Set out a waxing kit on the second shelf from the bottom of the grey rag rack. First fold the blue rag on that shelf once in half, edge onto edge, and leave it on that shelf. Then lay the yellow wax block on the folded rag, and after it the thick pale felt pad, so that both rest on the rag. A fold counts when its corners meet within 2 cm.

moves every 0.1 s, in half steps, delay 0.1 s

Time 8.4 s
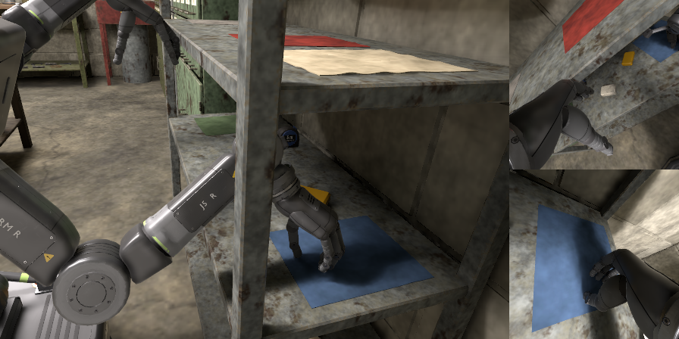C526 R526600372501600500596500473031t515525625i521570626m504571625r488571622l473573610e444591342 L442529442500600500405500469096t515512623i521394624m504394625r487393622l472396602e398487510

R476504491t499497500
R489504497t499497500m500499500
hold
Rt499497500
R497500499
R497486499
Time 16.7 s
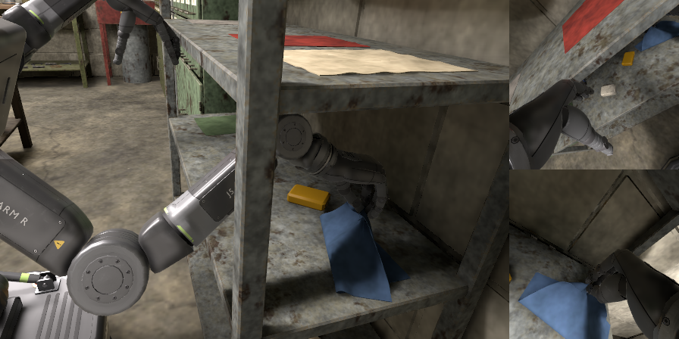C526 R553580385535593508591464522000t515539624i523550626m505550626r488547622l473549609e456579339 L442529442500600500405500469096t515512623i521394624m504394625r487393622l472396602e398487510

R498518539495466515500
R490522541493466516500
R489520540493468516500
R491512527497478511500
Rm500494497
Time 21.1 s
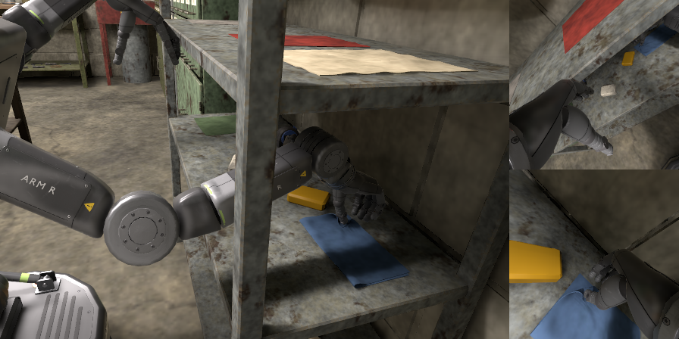C526 R556599406513599509583485554022t515528624i521566625m504566625r487566622l472568609e462569352 L442529442500600500405500469096t515512623i521394624m504394625r487393622l472396602e398487510

R519498542
R513498539
R508496532
R503482520501500497500
R497464507502500496500
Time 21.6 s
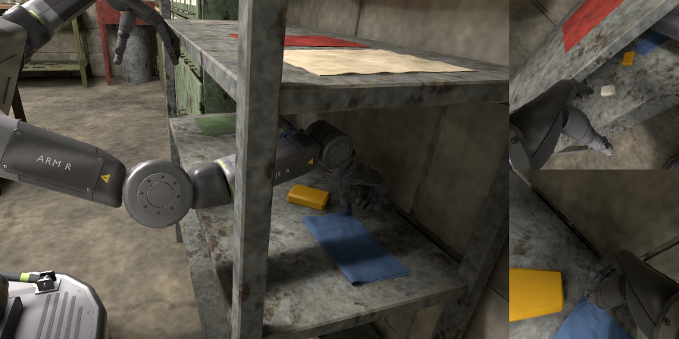C526 R559598415513599509583484554022t515528624i521566625m504566625r487566622l472568609e465562361 L442529442500600500405500469096t515512623i521394624m504394625r487393622l472396602e398487510

R492450498504500495500
R489446497504500495500
R493460497
hold
hold
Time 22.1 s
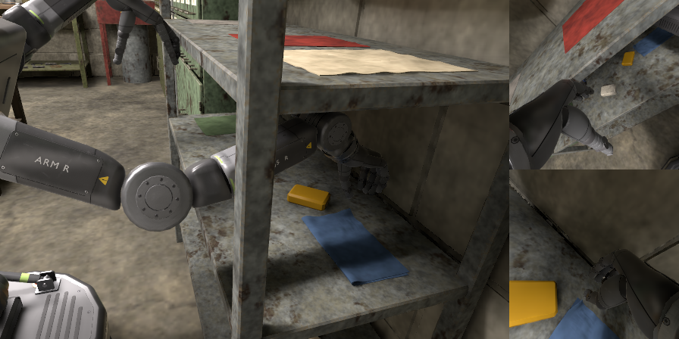C526 R558589415516598511582481554022t515528624i521566625m504566625r487566622l472568609e465563358 L442529442500600500405500469096t515512623i521394624m504394625r487393622l472396602e398487510

hold
hold
R491500485498500501500
R485504469498502504500
R483516461496502505500
R488526470
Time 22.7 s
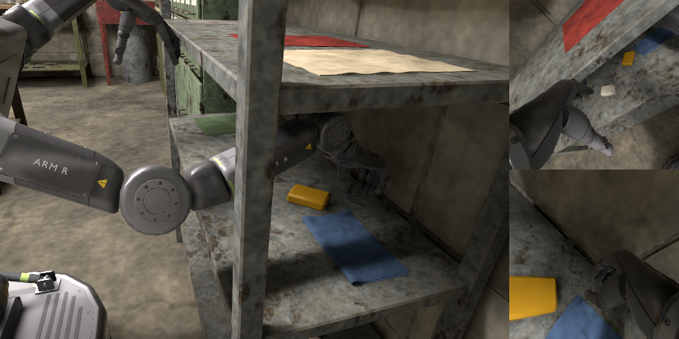C526 R557590411515598509583483553022t515528624i521566625m504566625r487566622l472568609e464566355 L442529442500600500405500469096t515512623i521394624m504394625r487393622l472396602e398487510

R493540485499500503500
R500542500
R510532520
R518514533
R518500536
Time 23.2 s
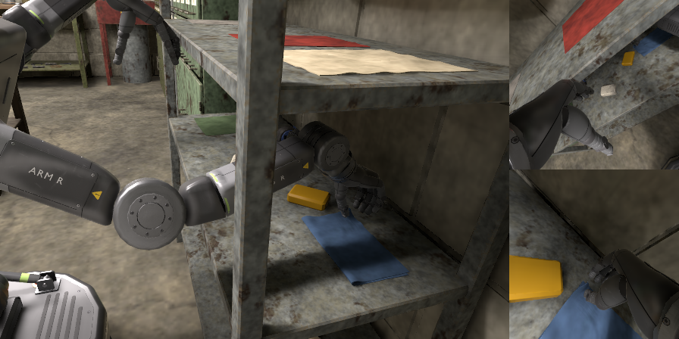C526 R557599411513599509583484553022t515528624i521566625m504566625r487566622l472568609e464566358 L442529442500600500405500469096t515512623i521394624m504394625r487393622l472396602e398487510

R512498530
R504498518
R500494507
R497482499
R497466499501500497500
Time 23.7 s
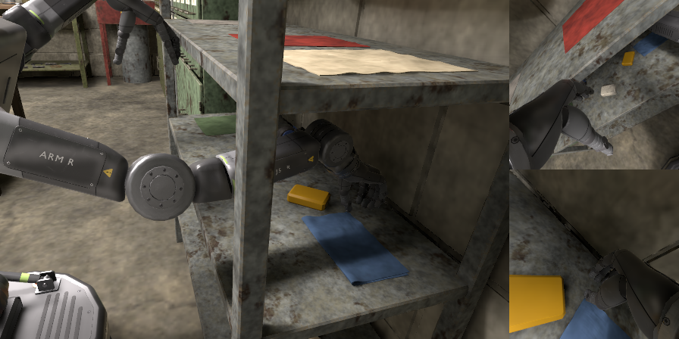C526 R560599416513599509583484553022t515528624i521566625m504566625r487566622l472568609e465561362 L442529442500600500405500469096t515512623i521394624m504394625r487393622l472396602e398487510

R498448504501500494500
R496444505503500493500
R497458502
hold
hold
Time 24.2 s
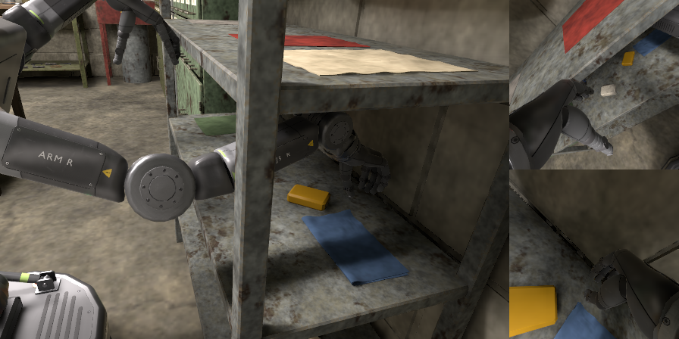C526 R560589417516598510583481553022t515528624i521566625m504566625r487566622l472568609e465561361 L442529442500600500405500469096t515512623i521394624m504394625r487393622l472396602e398487510

R497498499
hold
R485496502500494500500t500495500i500505500m500505500r500506500l500506500
R466498507498482501500t500489500i500511500m500511500r500511500l500511500e497514483
R450500510498472504500t500484500i500516500m500515500r500515500l500516500
R444500511498468504500t500482500i500517500m500517500r500516500l500517500
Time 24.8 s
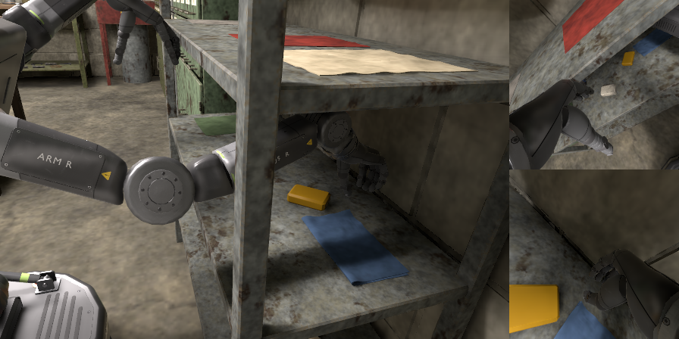C526 R556589418515598510579482559036t515522625i521573625m504573625r487573622l472575609e465563358 L442529442500600500405500469096t515512623i521394624m504394625r487393622l472396602e398487510

R442500513498466504500t500482500i500517500m500517500r500515500l501513499
R442498513497466502500r500512500
R442500513498466504500l500505498
R442500513498466504500
R444500511498468504500
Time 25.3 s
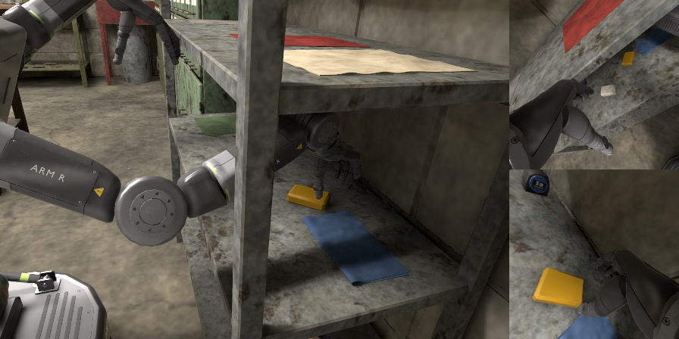C526 R542590421509599511559485579075t515502625i521592626m504592625r487592622l473591608e463568354 L442529442500600500405500469096t515512623i521394624m504394625r487393622l472396602e398487510

R446498512498470504500
R459500509499476503500
R477498505
hold
hold
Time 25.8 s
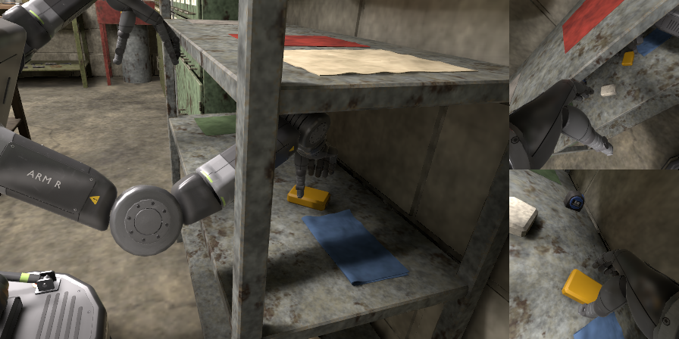C526 R532590423505599512543487589076t515501624i521592626m504592625r487592622l473591609e462570353 L442529442500600500405500469096t515512623i521394624m504394625r487393622l472396602e398487510

hold
R502518503498498501500
R506536506
R503546505
R501536502
R498522501
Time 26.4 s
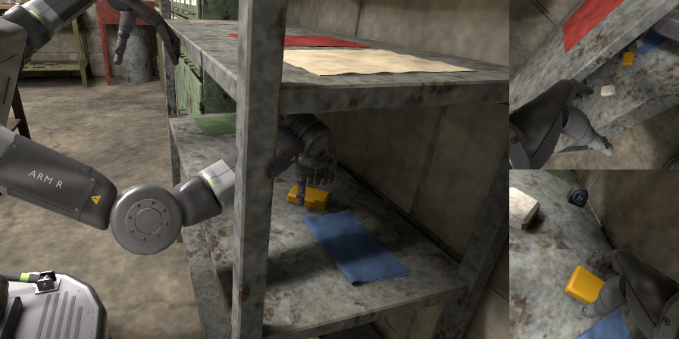C526 R533597424505599511543488590076t515501625i521592626m504592625r487592622l473591609e461571355 L442530442500600500405500469096t515512623i521394624m504394625r487393622l472396602e398487510

hold
hold
hold
Rt500505500i500496500m500495500r500496500l499495501
Rl499495501
Ri500496500m500495500l499497500
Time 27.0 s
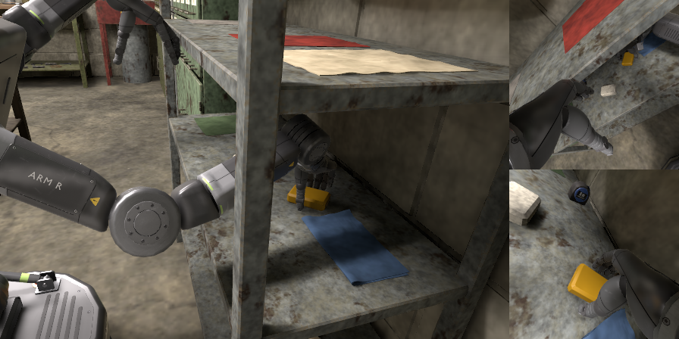C526 R533599424505599511543488590070t515504625i521589626m504589625r487590622l473585610e461572355 L442529442500600500405500469096t515512623i521394624m504394625r487393622l472396602e398487510

Rt500504500i500496500m500495500r500496500l500501499
Rt500504500i500496500m500495500r500496500l499503498
Rt500504500i500496500m500495500r500496500l499504498
Rt500504500i500496500m500495500r500495500l499508498
Rt500504500i500495500m500495500r500495500
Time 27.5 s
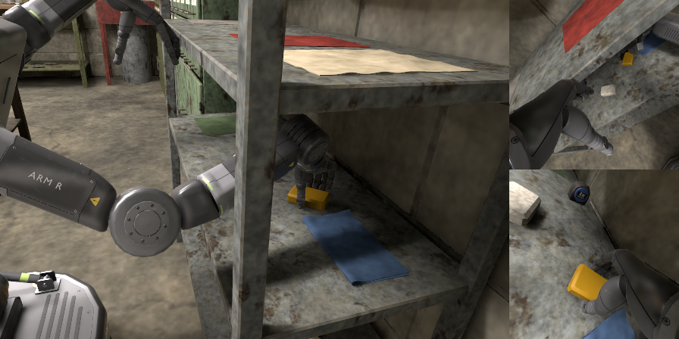C526 R533599424505599511543488590059t515509624i521584626m504583625r487584622l473584611e461572355 L442529442500600500405500469096t515512623i521394624m504394625r487393622l472396602e398487510

Rt500499500i500495500m500501500r500495500
Ri500499500m500501500r500495500
Rt500507500i500498500m500498500r500499499
Rt501516499i500496499m500495499r500499499
Rt501520498i500492499m500494499r500497499
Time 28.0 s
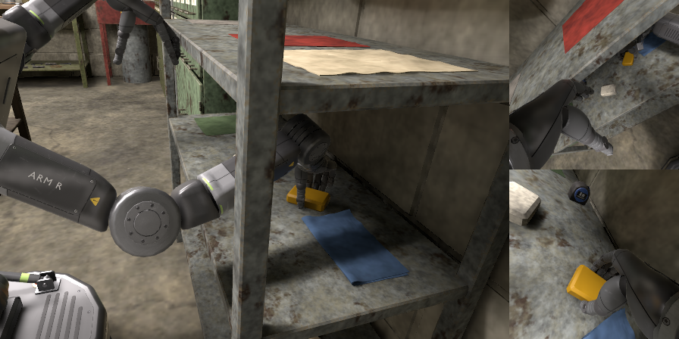C526 R533599424505599511543488590058t515509625i521581626m504582625r487581622l472590609e461572355 L442529442500600500405500469096t515512623i521394624m504394625r487393622l472396602e398487510

Ri500491499r500497500
Rt500518498i500489499m500494499
Rr501496500
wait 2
R496474498502500496500
R497452495504502495500
R505442485505510497500
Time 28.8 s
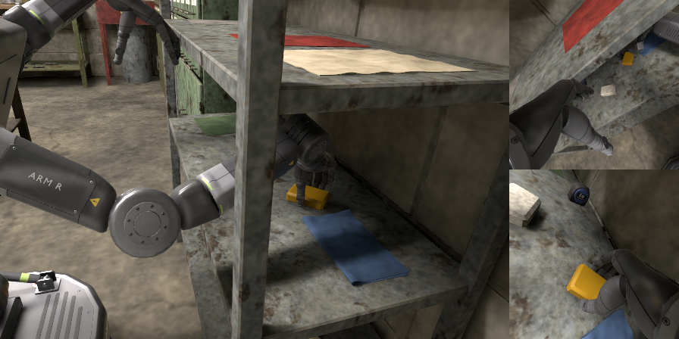C526 R533595424506599512543486589055t516511625i521581625m504581625r488581622l472590609e461572354 L442529442500600500405500469096t515512623i521394624m504394625r487393622l472396602e398487510

R513454475503520498500
R518474465503530498500
R521490461502534499500
R521496459500536500500
R523496457500536500500
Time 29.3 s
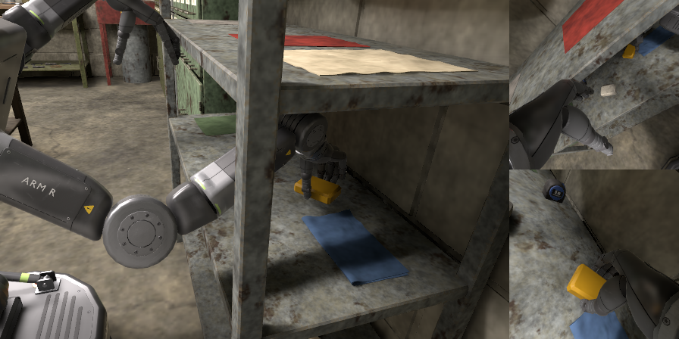C526 R538589416510599512562484577055t516511625i521581625m504581625r488581622l472590609e460573349 L442529442500600500405500469096t515512623i521394624m504394625r487393622l472396602e398487510

R523496457500536500500
R523496457500536500500
R523496457499538498500t498518498
R523496457499538498500
R524496459500538500500
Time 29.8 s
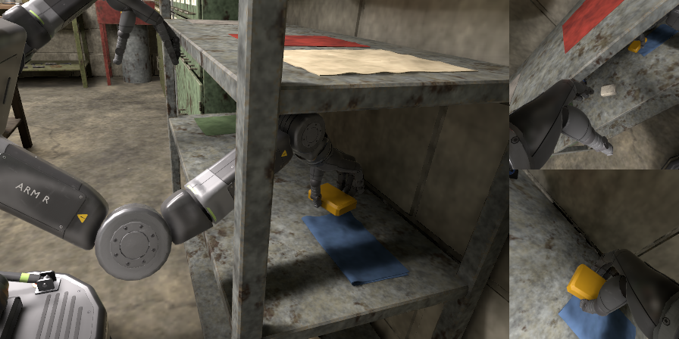C526 R544589406514599508583484553055t515510625i521581625m504581625r488581622l472590609e459575347 L442529442500600500405500469096t515512623i521394624m504394625r487393622l472396602e398487510

R522498460500534500500
R518508468498528504500
R515516474497522507500
R507512489498512504500
R501502494498506501500
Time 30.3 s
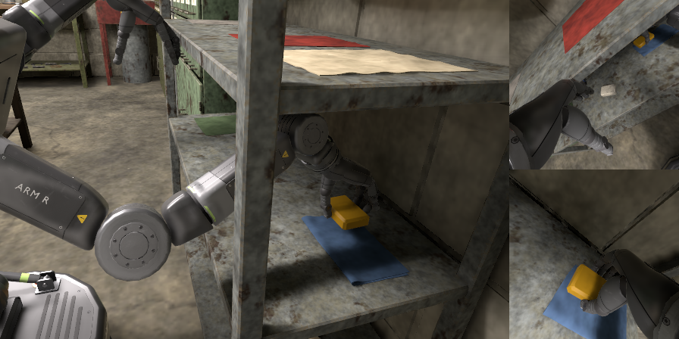C526 R549592399512599504593487534055t515510625i521581625m504581625r488581622l472590609e459575347 L442529442500600500405500469096t515512623i521394624m504394625r487393622l472396602e398487510

hold
hold
hold
R498506501
R498514501500498500500
R498520501t500518498i500491499m501494499r500496500
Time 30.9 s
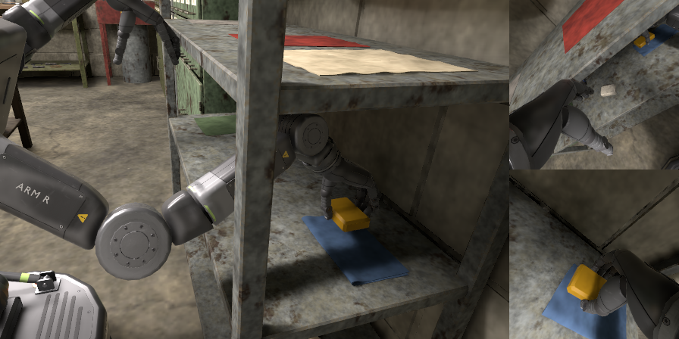C526 R549593399512599504593487534055t515510625i521581625m504581625r488581622l472590609e459575347 L442529442500600500405500469096t515512623i521394624m504394625r487393622l472396602e398487510

R498518501
R498516501
R500514500
R500508500
hold
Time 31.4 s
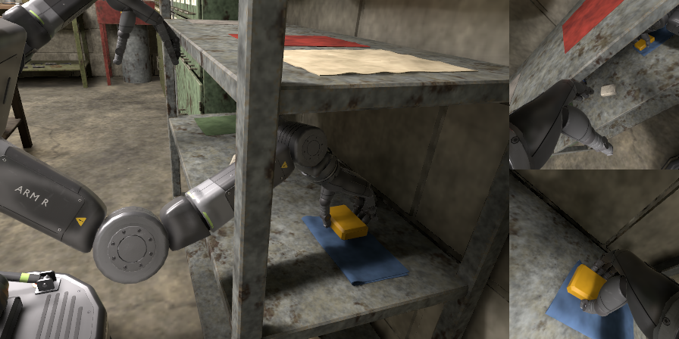C526 R549598399512599504593487534055t515510625i521581625m505581625r488581622l472590609e458577347 L442529442500600500405500469096t515512623i521394624m504394625r487393622l472396602e398487510

hold
R497496499
hold
Rt500509500i500495500m500497500r500498500
Rt500499500i500499500m500499500r500499500
Ri500501500m500501500r500501500l500501500
Rt500499500i500502500m500502500r500502500l500502499
Rt500499500i500503500m500503500r500503500l500503499
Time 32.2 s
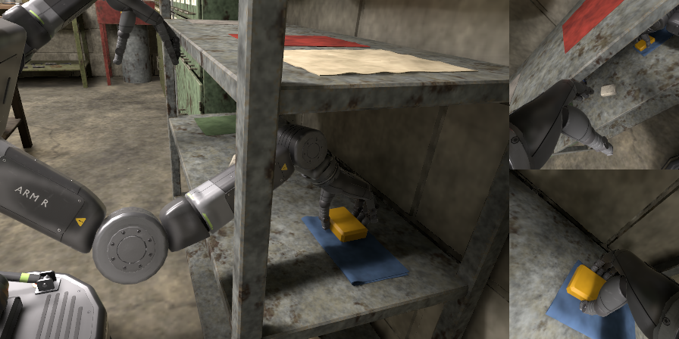C526 R549598399512599504593487534059t515508625i521582625m504582625r487582622l472590609e458577347 L442529442500600500405500469096t515512623i521394624m504394625r487393622l472396602e398487510

Rt500498500i500503500m500503500r500504500l500504499
Rt500495500i500507500m500507500r500508500l499507497
Rt500496500l500504498
Rl500503499
Rl500501500
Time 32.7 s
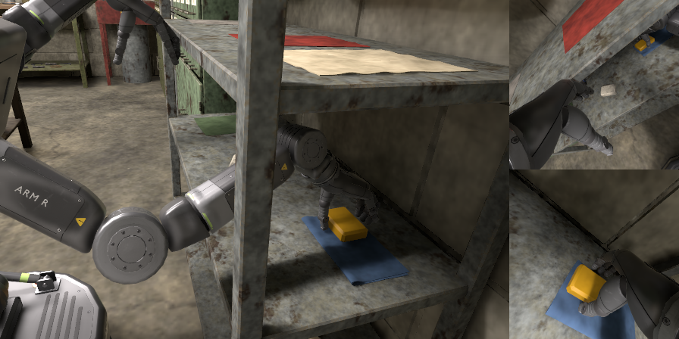C526 R549598399512599504593487534071t515504625i521589625m504589625r487590622l473593608e458577347 L442529442500600500405500469096t515512623i521394624m504394625r487393622l472396602e398487510

Rl499500500
Rl500498501
hold
Rt500501500
hold
R497494499t500498500i500503500m500503500r500503499l500502499
R497468502501500497500
R491442508504500495500
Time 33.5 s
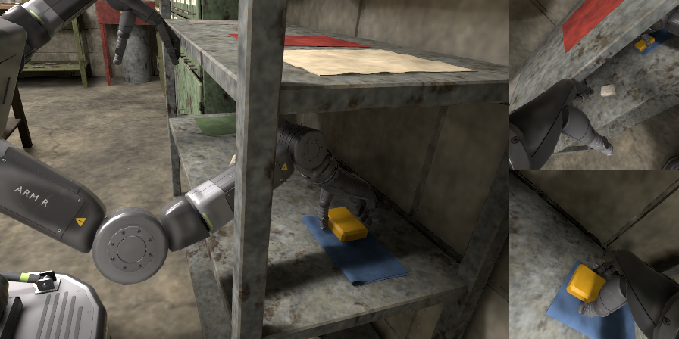C526 R549597399512599504593487534073t515503625i522591625m504591625r487592622l473592608e458577347 L442529442500600500405500469096t515512623i521394624m504394625r487393622l472396602e398487510

R467442534504506495500
R442464562502514499500e492510529
R424486582500518500500e494508528
R423494585498518501500e503494517
R420498587499516503500e509484518
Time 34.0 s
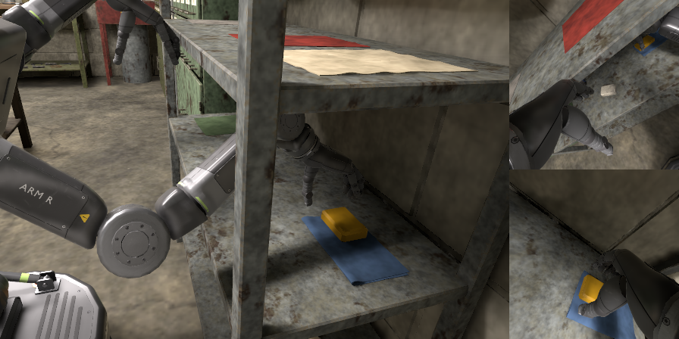C526 R538589411515599504595485526076t515502625i522592625m504592625r487593621l473591608e457577351 L442530442500600500405500469096t515512623i521394624m504394625r487393622l472396602e398487510

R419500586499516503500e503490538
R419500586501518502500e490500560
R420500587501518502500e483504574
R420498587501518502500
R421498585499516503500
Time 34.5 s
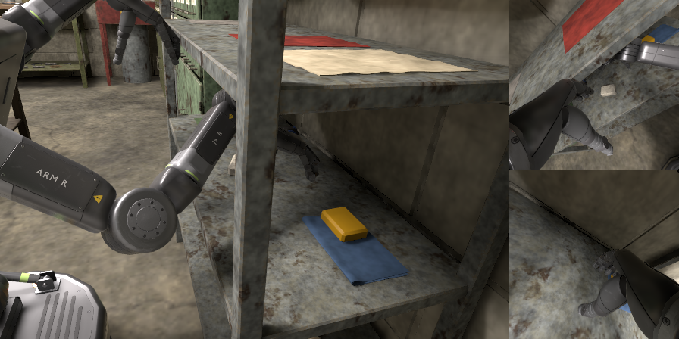C526 R519589432514599502598486511076t515502625i522592625m504592625r487593621l473591608e455577365 L442529442500600500405500469096t515512623i521394624m504394625r487393622l472396602e398487510

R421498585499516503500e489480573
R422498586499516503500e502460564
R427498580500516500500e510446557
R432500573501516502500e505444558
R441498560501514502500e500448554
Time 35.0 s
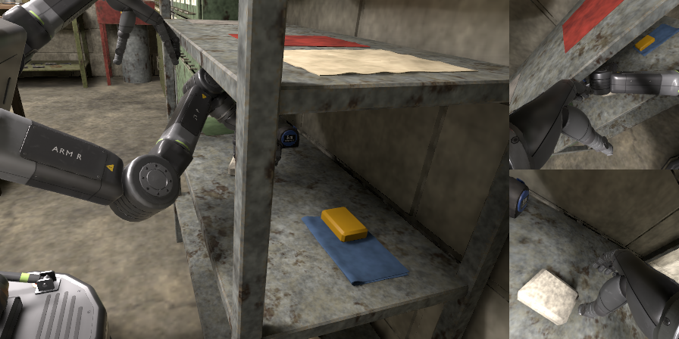C526 R500590453513599500599487497076t515502625i522592625m504592625r487593621l473591608e455568381 L442529442500600500405500469096t515512623i521394624m504394625r487393622l472396602e398487510

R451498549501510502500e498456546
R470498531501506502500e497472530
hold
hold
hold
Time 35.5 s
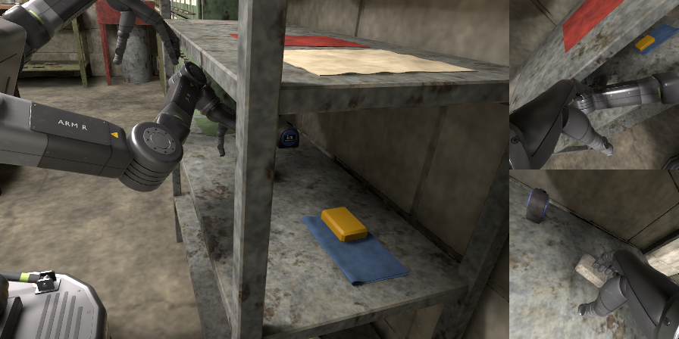C526 R492590462512599499599488491076t515502625i522592625m504592625r487593621l473591608e454562387 L442530442500600500405500469096t515512623i521394624m504394625r487393622l472396602e398487510

hold
R525498494500502500500e512480497
R552498489499506498500e523460495
R572498484499510498500e528444496
R575498484500510500500e522446501
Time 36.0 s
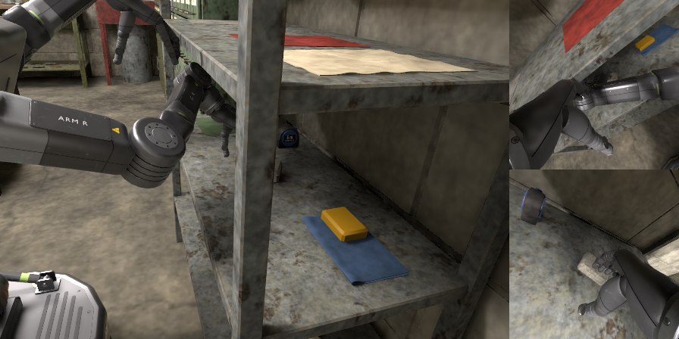C526 R499590461512599499599488488076t515501625i522592625m504592625r487593621l473591608e458556386 L442529442500600500405500469096t515512623i521394624m504394625r487393622l472396602e398487510

R570496485500510500500e515450505
R558496487500508500500e508460509
R534496491e503476508
R514496496500502500500e500492504
Re499500503
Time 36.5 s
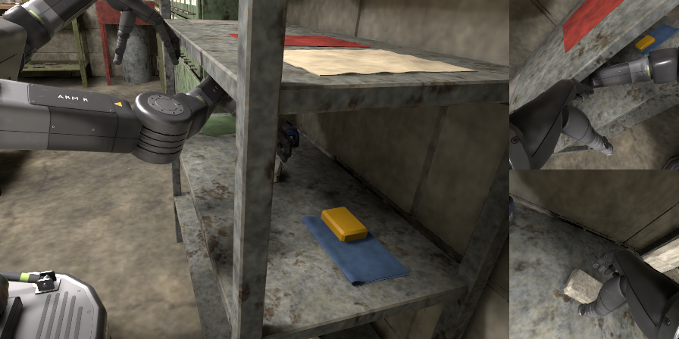C526 R512590458512599497598488482076t515501625i522592625m504592625r487593621l473591608e460547387 L442529442500600500405500469096t515512623i521394624m504394625r487393622l472396602e398487510

hold
hold
hold
R496514486502494499500e510506478
R496532474502490499500e520510460
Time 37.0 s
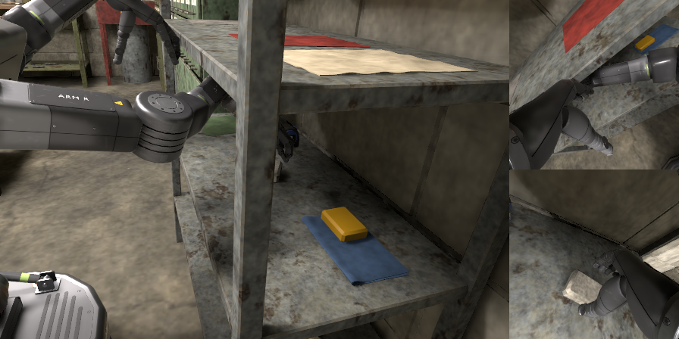C526 R512590458512599497598488482076t515501625i522592625m504592625r487593621l473591608e461548386 L442529442500600500405500469096t515512623i521394624m504394625r487393622l472396602e398487510

R497544476e516508464
R497540488e506500487
R497524499500498500500e500498500
Re498498501
hold
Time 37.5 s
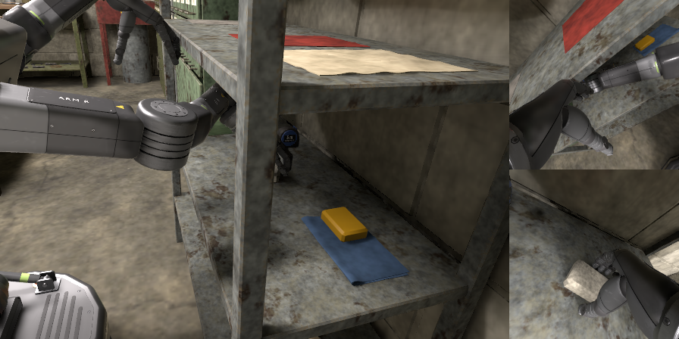C526 R512599455512599498598488487076t515501625i522592625m504592625r487593621l473591608e463548381 L442529442500600500405500469096t515512623i521394624m504394625r487393622l472396602e398487510

hold
hold
Rt500504500i499495500m500495500r500494500l499495501
Rl499495501
Ri500495500r500494500l499496500
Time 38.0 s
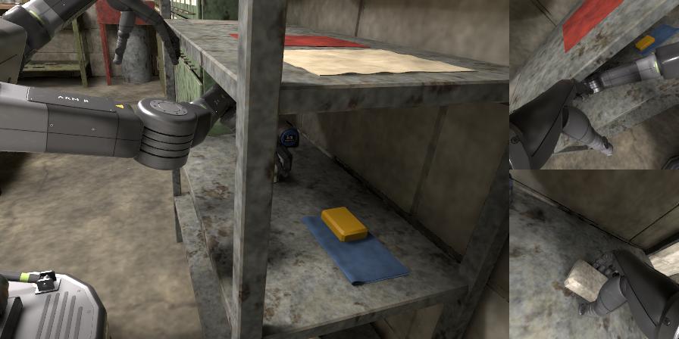C526 R512599455512599498598488487072t515503625i521590625m504590625r487590621l473587610e463548381 L442529442500600500405500469096t515512623i521394624m504394625r487393622l472396602e398487510

Rt500504500i500495500m500495500r500494500l499501499
Rt500504500i500495500m500495500r500494500l499507498
Ri500495500m500495500r500495500
Rt500504500i500495500m500495500r500495500
Rt500504500i500495500m500495500r500495500l500504499
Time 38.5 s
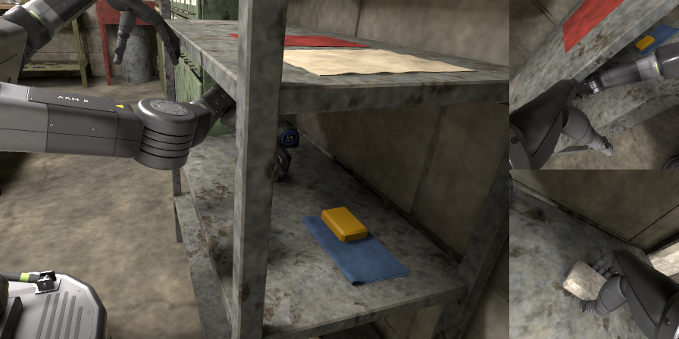C526 R512599455512599498598488487059t515508625i521583625m504582626r487581621l473588610e463548381 L442529442500600500405500469096t515512623i521394624m504394625r487393622l472396602e398487510

Rt500499500i500501500m500495500r500495500
Rt500502500i500499500m499500500r500499500
Rt500510500i500496500m500499500
Rt500518498i500492499m500498499r500499500
Rt500518498i500491499m500495499r500497500
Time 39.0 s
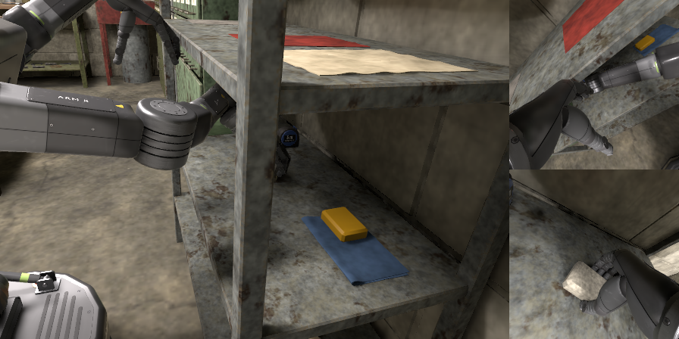C526 R512599455512599498598488487056t515510625i521581625m504580626r487579621l473590609e463548381 L442529442500600500405500469096t515512623i521394624m504394625r487393622l472396602e398487510

Rt500518498i500489499m500493499
Ri500488499m500492499
Rr500496500
Ri500490499m500494499
hold
Re492520503
Re485538502
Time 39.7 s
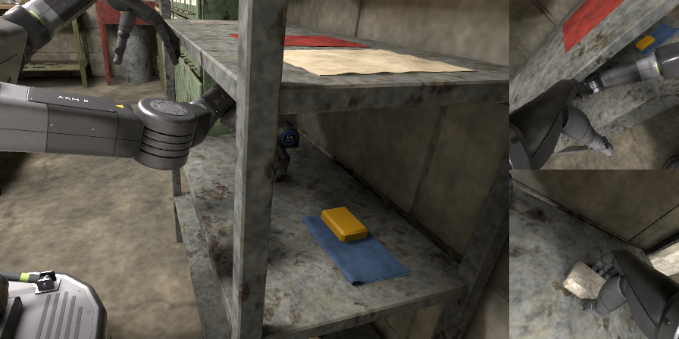C526 R512599455512599498598488487052t515512624i521578625m504578625r487577622l473590609e463549381 L442529442500600500405500469096t515512623i521394624m504394625r487393622l472396602e398487510

Re480550505
Re476548508
Re476546510
R499496498e472544512
Rt501517498r501497499e472540512
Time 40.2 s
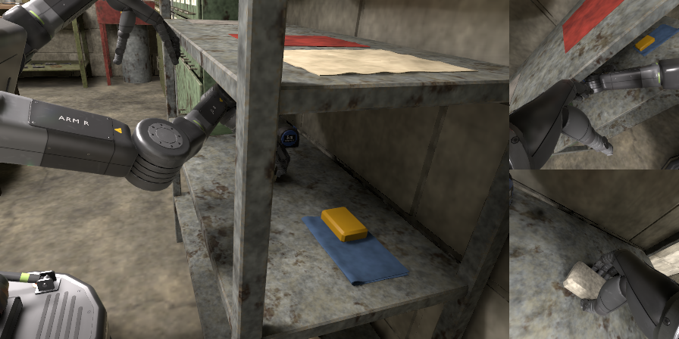C526 R512599455512599498598488487052t515511624i521578625m504578625r487577622l473590609e458561383 L442530442500600500405500469096t515512623i521394624m504394625r487393622l472396602e398487510

hold
hold
hold
R499494498
R498472497501500497500e510482496
R502450492501502494500e523464491
